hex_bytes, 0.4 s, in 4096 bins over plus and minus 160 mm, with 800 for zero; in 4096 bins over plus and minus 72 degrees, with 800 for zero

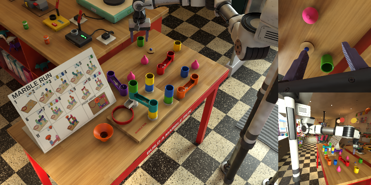R -1 1026 1312, 0 100 0, -100 0 -7, 68. Base. Camera 1145, 0 74 67, 100 0 0

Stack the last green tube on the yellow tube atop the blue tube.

46877892A800800800617800800800
